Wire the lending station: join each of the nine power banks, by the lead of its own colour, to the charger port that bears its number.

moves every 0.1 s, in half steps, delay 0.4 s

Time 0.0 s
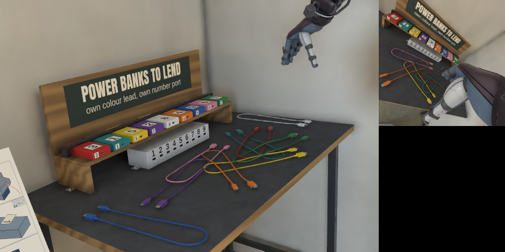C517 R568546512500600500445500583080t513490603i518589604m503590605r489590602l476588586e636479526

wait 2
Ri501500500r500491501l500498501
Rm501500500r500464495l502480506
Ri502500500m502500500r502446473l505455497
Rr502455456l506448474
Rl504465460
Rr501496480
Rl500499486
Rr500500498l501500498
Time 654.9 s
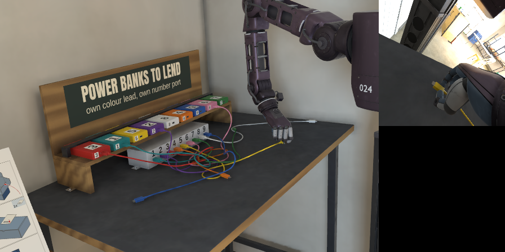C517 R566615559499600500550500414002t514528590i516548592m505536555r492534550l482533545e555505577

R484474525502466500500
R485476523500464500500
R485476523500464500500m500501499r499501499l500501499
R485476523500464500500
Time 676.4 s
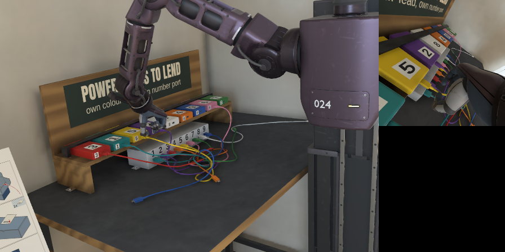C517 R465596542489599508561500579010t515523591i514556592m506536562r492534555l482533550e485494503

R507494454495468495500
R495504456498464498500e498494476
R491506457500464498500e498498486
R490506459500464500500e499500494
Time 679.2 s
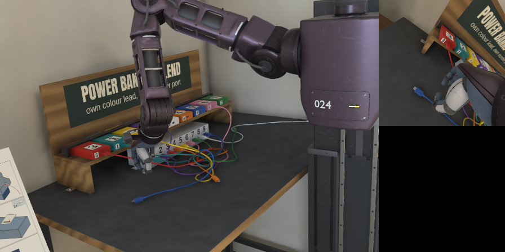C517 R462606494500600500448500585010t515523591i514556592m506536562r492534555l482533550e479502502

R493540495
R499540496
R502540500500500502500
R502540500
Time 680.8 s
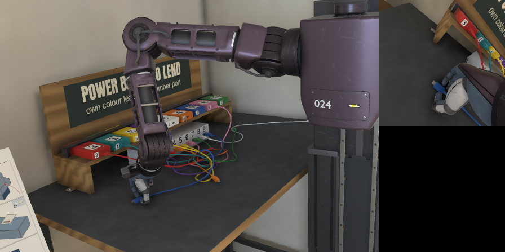C517 R459626492500600500449500586010t515523591i514556591m506536562r492534555l482533550e473523501

hold
Rt500504500i501496501
hold
Ri501495500
Rt500502500i500495500
Rt500502500i500495500
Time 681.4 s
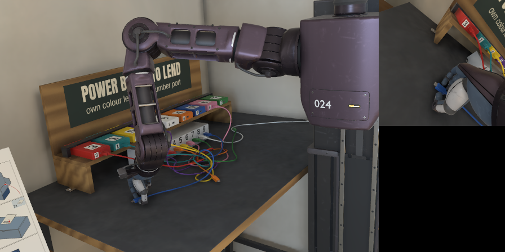C517 R458626491500600500450500587010t515523591i514555591m506536562r492534555l482533550e473523500

Rt500497500i500495500
Rt500500499i500499499
Rt501505497i501496497m500500498r500500498l500500499
Rt501511495i501494496m500500497l500500498
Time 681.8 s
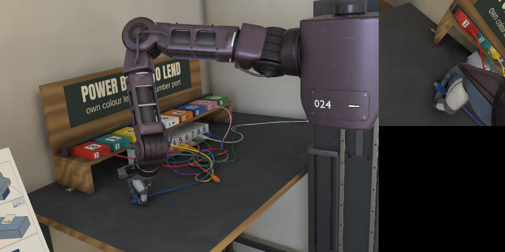C517 R458626491500600500450500587003t515527591i515550591m506536562r492534555l482533550e473523500

Ri501493496r500500497l501500498
Rt501510496i502491496m500500497l501500498
Rm500500497r500500498l501501498
Rt501510496r500500498l500500498
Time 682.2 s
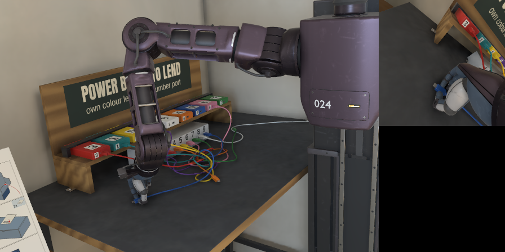C517 R458626491500600500450500587003t515527590i516548591m506536561r492534554l482533549e472523500

Rm500500497r500500498l500500498
hold
Ri500491495m500500497r499500498l500500498
hold
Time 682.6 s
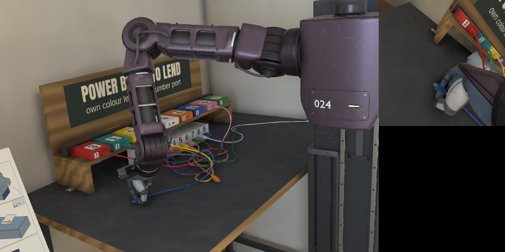C517 R458626491500600500450500587002t515527590i517547591m506536558r492534552l483533547e472523500

hold
R502488500m500501499r500501498l500501499
R504474501500502500500
R511452504500506500500
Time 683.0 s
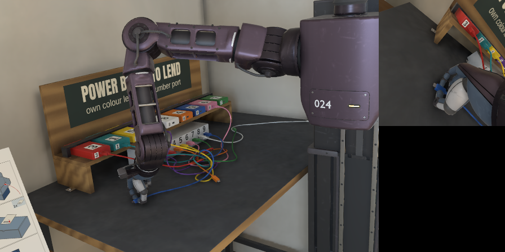C517 R458626491500600500450500587001t515527590i518547592m506536554r492534549l482533544e473523500

R518432509500510500500e518440513
R521422517502516500500e526426508
R524422525502522500500e532422509
R526430538502528500500e534430513
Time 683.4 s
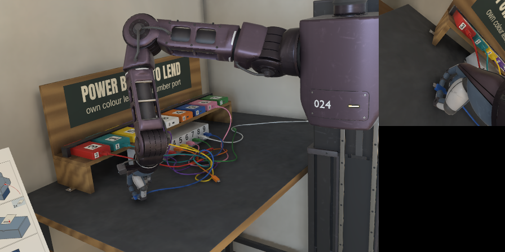C517 R459621492500600500452500588002t515528590i518547592m506537553r492535548l482534543e474518502

R526442549500534500500e535438517
R525452557500536500500
R525458559502536500500t502510496i499490494m500501499r500501499l500501499
R527458559502536500500
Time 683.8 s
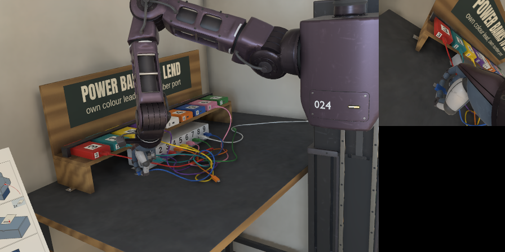C517 R463605497500600500465500594002t515528590i518547592m506537553r492535547l482534543e480502505

R525460555502536500500
R524462553502534500500
R522466549502532500500
R516474536500524500500
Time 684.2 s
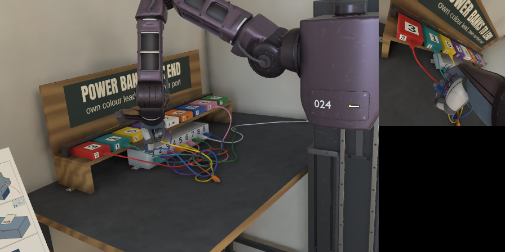C517 R469595510499600500491500600002t515528590i519547592m506538552r492535547l482535543e488491509

R510482523500516500500
R505492509
Rt503510495i499490493r500501500
hold
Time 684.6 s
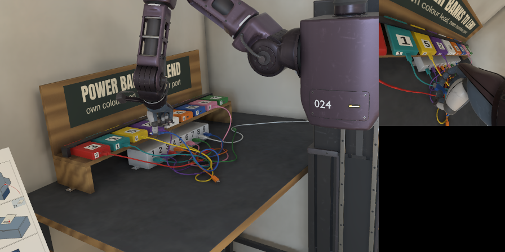C517 R473588520499600500514500599002t515528590i519547592m506538552r492536547l482535542e495484512

hold
Ri502491495
hold
hold
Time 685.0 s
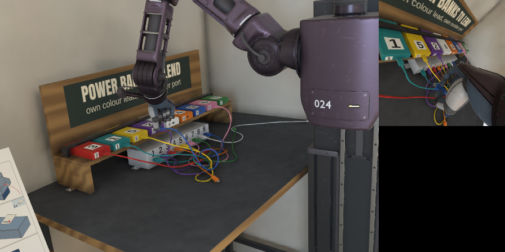C517 R473587521499600500517500599003t517527591i515547591m506538552r492536547l482535542e496484512

hold
hold
hold
hold
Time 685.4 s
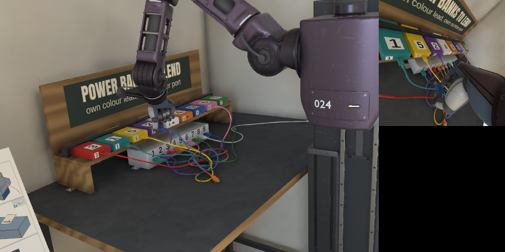C517 R473587521499600500517500599003t517527591i516547592m506538552r492536547l482535542e496484512

B500500499
B497503491
B493508477
B488513460
R509496503500500500500 B485517447
B482520437
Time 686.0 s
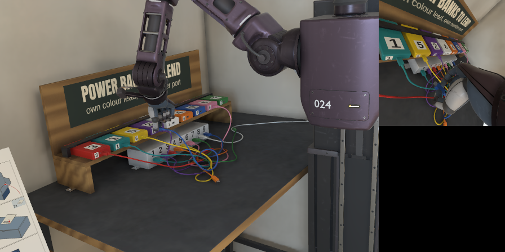C517 R474587522500600500518500598003t517527591i516547592m506538552r492536547l482535542e497484513

R504498499 B481522433
B481522432
Rt500510495i501491494 B483520437
B485518444
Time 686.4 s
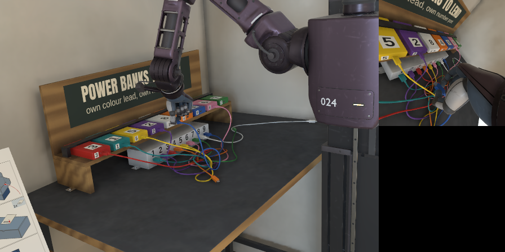C517 R492587540500600500532500595003t517527591i516547592m506538552r492536547l482535542e513484527

B488514457
B492509472
B496503488
hold
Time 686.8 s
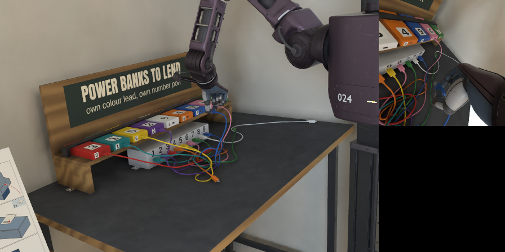C517 R518587558500600500550500587003t517527591i516547591m506538552r492536547l482535542e536484542

hold
hold
hold
hold
